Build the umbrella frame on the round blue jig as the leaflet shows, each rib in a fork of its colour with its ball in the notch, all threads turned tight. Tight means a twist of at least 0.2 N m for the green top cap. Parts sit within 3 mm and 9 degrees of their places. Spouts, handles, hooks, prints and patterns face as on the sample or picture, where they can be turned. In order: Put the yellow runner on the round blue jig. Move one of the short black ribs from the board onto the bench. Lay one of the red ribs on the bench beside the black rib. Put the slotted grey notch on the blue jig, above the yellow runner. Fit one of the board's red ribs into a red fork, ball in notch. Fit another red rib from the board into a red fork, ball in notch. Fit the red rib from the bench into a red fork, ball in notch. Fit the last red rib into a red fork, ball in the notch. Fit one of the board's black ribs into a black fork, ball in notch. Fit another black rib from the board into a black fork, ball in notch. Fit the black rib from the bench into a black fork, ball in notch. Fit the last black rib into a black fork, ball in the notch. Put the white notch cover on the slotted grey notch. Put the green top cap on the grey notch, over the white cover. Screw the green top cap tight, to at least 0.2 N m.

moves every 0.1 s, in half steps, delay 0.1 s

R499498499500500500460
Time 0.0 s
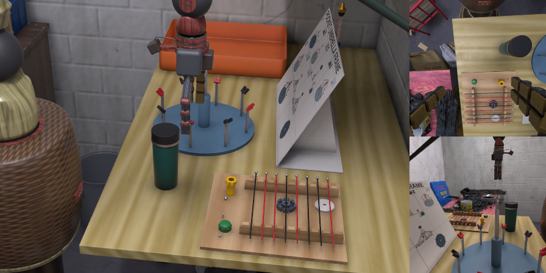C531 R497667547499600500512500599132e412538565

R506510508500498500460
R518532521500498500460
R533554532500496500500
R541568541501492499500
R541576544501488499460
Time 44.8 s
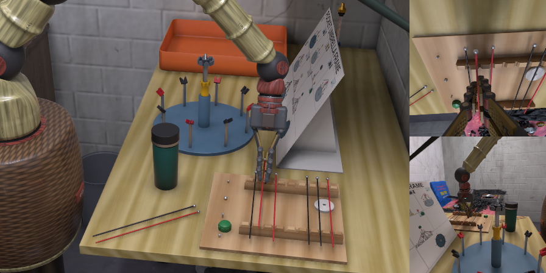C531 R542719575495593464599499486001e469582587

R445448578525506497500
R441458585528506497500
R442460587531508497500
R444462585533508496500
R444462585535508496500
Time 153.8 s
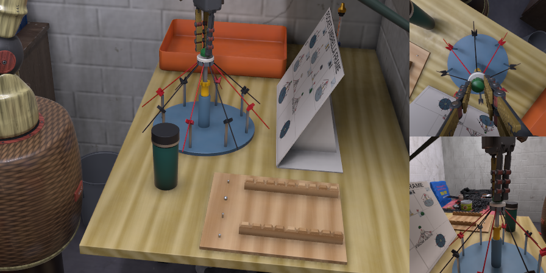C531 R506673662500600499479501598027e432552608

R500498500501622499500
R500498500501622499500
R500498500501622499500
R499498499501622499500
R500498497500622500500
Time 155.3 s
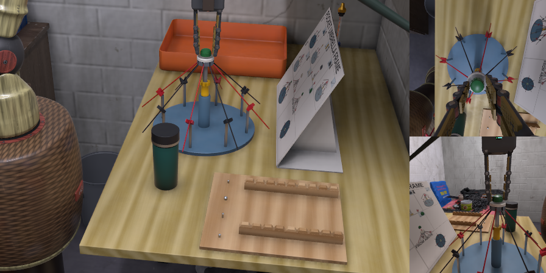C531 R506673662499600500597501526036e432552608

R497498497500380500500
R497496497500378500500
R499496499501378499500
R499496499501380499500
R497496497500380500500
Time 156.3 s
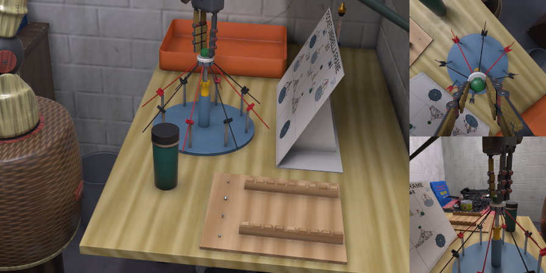C531 R506673662499600500420499560036e432552608

R497496497501378499500
R496496499500380497500
R496496499499380499500
R497496500500378500500
R499496499500378500500
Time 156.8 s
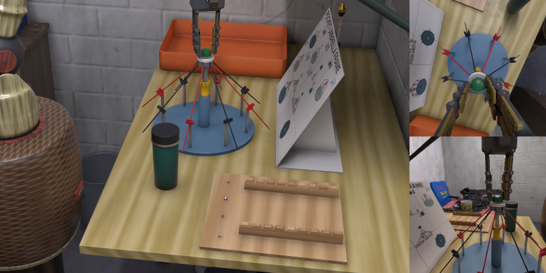C531 R506673662500600500411500454036e432552608

R499496496500380500484
R497496497500380500500
R497496497501388499500
R496496499501428499500
hold
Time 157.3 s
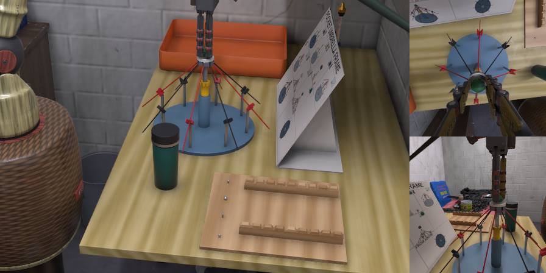C531 R507673662500600500496500400029e432552608

R496496499500496500500
hold
hold
hold
R496496499500550500504
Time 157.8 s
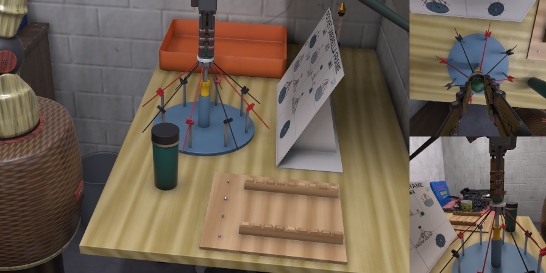C531 R506673662500600500501500400027e432552608

R496496499500600500500
R497496500500620500500
R497496500500622500500
R497496500501622501500
R497496500501624501500
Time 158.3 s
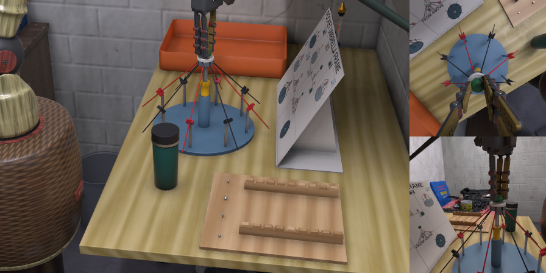C531 R506674662500600500422500437027e432552608

R497496500500624500500
R497496500500622500500
R497496500500622500500
R497496500503624500500
R499496499501624499500
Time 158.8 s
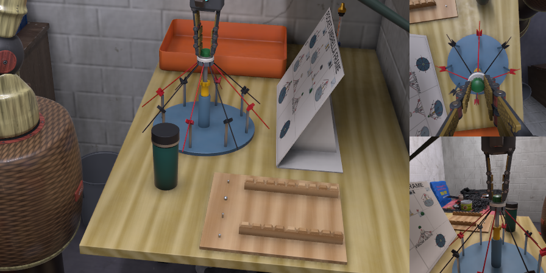C531 R506674662500600499410500543027e432552608

R499496499501622499500
R499496499500622500500
R499496499500622500500
R499496499501622499500
R499496499501622499500
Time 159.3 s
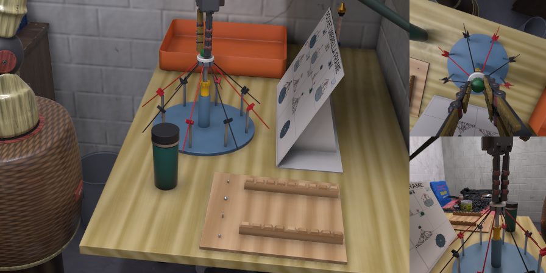C531 R506674662499600499500501600027e432552608

R499496499501620499500
R499496499500620500500
R499496499500622500500
R499496499500622500500
R499496499500620500500
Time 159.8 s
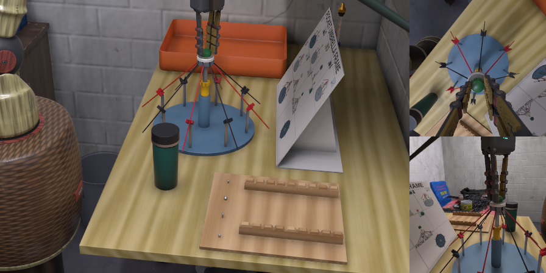C531 R506674662499600500590501543027e432552608

R499496499500620500510
R499496499500622500509
R497496497500606500500
R497496497500522500500
R497496497500432500500
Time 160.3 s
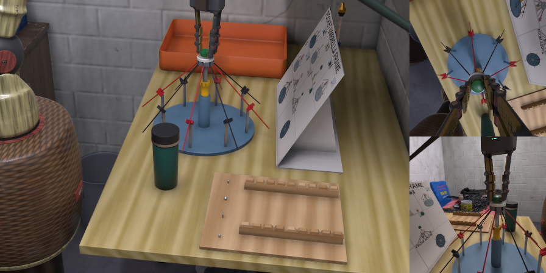C531 R506674662500600500586501448033e432552608

R497496497500388500500
R496496499500378500500
R496498499500378500500
R497498497500378500500
R497496497501380499500
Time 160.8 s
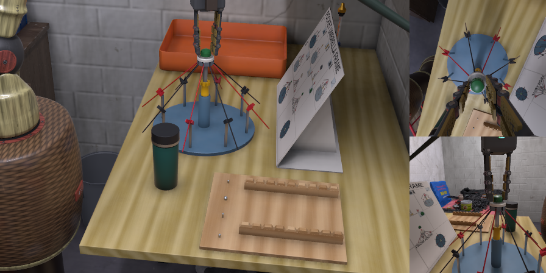C531 R506674663499600500589501546036e432552608

R497496497501380499500
R497496497500378500500
R497496497499378499500
R499496499500380500500
R496496499500380500500
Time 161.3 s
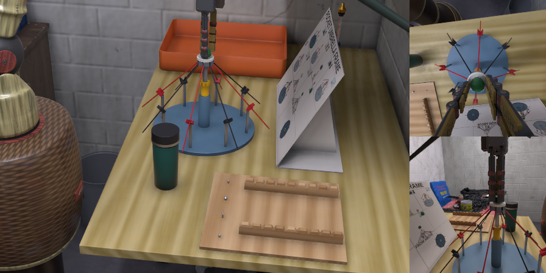C531 R506674662500600500497500600036e432552608

R497496497500378500500
R497496497501378499500
R497496497501380499500
R497496497500380500500
R499496499499378499500
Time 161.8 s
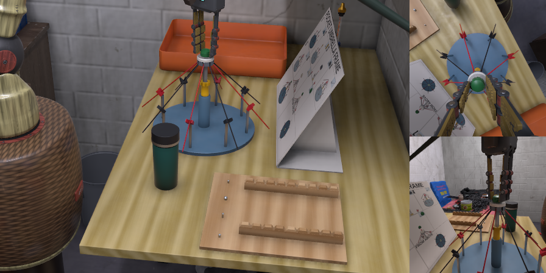C531 R506674662500600500409500541036e432552608

R499498499500378500500
R496498499500380500500
R497496497501380499500
R497494497501378499500
R497496497500378500484
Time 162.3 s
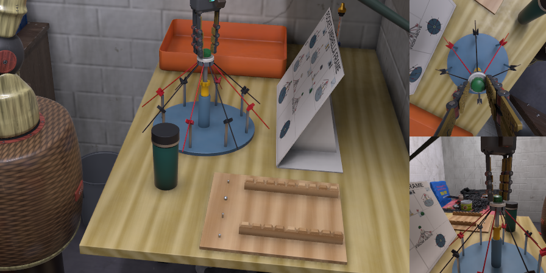C531 R507674662500600500424500436036e432552608

R497496500500380500500
R497498500500388500500
R497496497501428499500
Re511494511
R497496497500496500500
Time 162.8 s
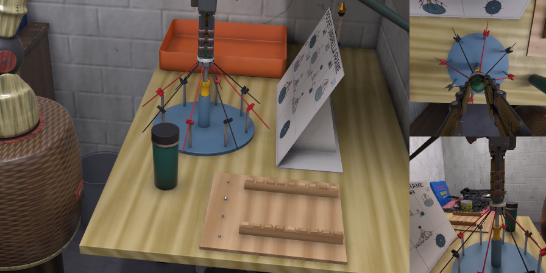C531 R506674662499600500501500400028e432552608

hold
hold
hold
R497496497500500500504
R497496497500508500500
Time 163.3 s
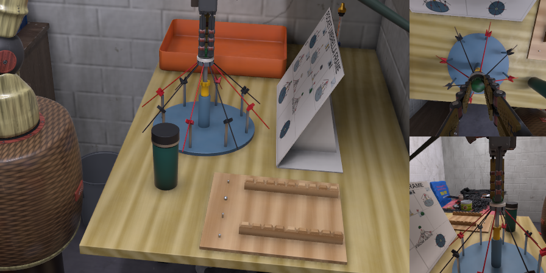C531 R506674662499600500501500400027e432552608

R497496497500550500500
R497496497500596500500
R497496497500616500500
R497496497500620500500
R497496497500622500500
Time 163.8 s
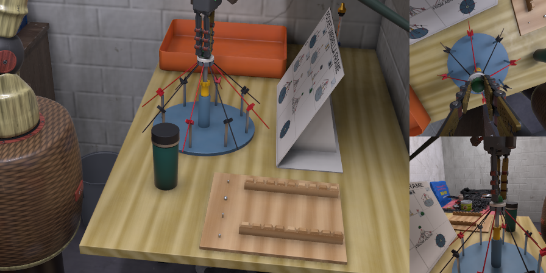C531 R506674662500600500437500422027e432552608

R496496499500622500500
R496496499500620500500
R496496499500620500500
R497496500500622500500
R497496500501622501500
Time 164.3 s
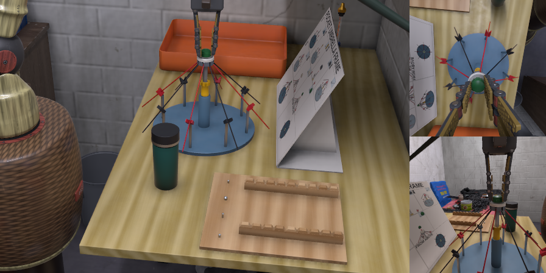C531 R506674662500600500403500522027e432552608

R497496500501622501500
R497496500501620501500
R497496500501620501500
R497496500501622501500
R497496500501622501500
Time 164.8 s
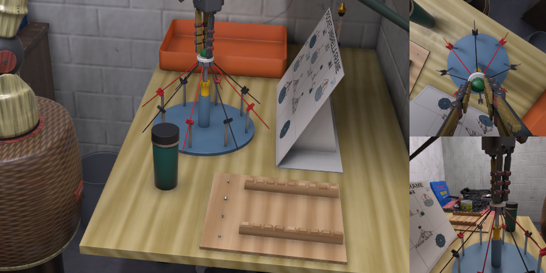C531 R506674662500600499478501597027e432552608

R497496500501622499500
R499496499501622499500
R499496499501622499500
R499496499501620499500
R499496499501620499500
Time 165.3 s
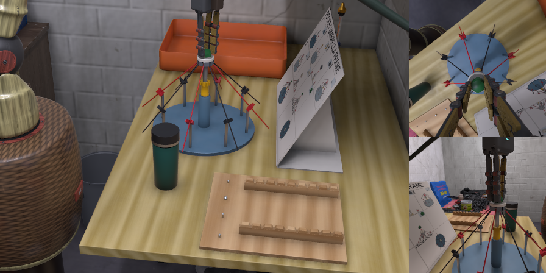C531 R506674662499600499578501562027e432552608

R499496499501622499500
R499496499501622499510
R499496499501622499509
R499496499501604499500
R499496499501522499500
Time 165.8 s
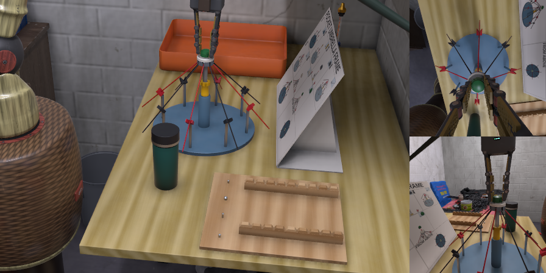C531 R506674662499600500591501458030e432552608

R497496497500432500500
R497496497500388500500
R496496499500378500500
R496496499501378499500
R497496497501378499500
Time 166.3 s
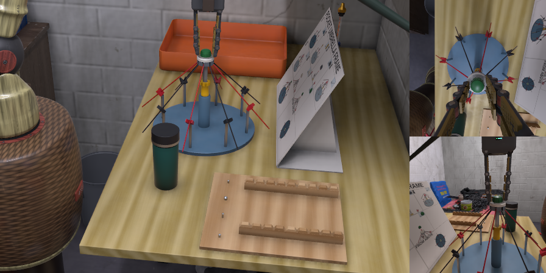C531 R506674663499600500597501526036e432552608

R497496497500380500500
R497496497499380499500
R499496499500378500500
R499496499500378500500
R497496497500380500500
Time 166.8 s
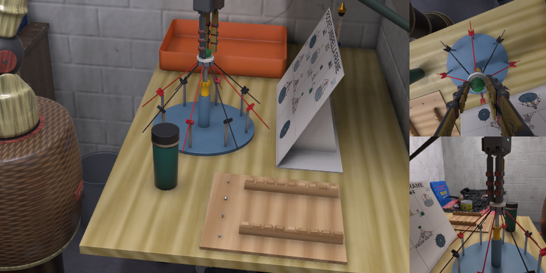C531 R506674662499600500519501598036e432552608

R497496497501380499500
R497496497501378499500
R497496497500378500500
R496496499500380500500
R497496500500380500500
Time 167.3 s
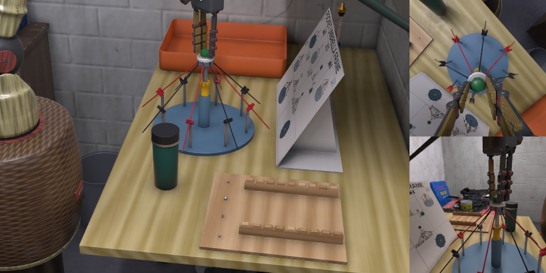C531 R506674662499600500420500560036e432552608

R499496499499378499500
R497496497500378497500
R497496497501380499500
R497496497500380500500
R497498497500378500500
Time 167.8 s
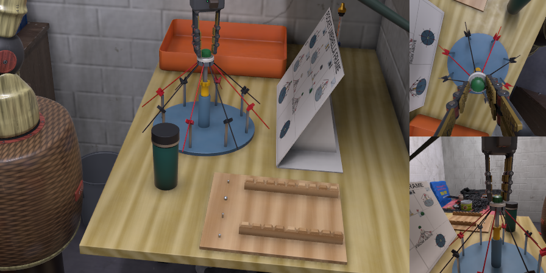C531 R506674662500600500411500454036e432552608

R499498499500378500484
R499496499500380500500
R496496499500388500500
R496496499501428499500
hold
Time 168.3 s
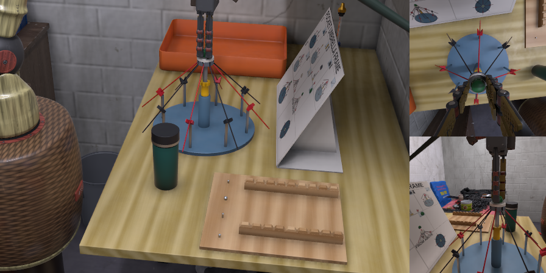C531 R506674662499600500496500400036e432552608

R497494497500496500500
hold
hold
hold
R499496499500550500500
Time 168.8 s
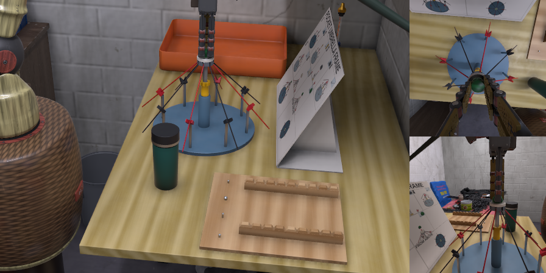C531 R506674662499600500501500400027e432552608

R499496499500600500504
R499496499500620500500
R499496499500620500500
R499496499500622500500
R497496500500622500500
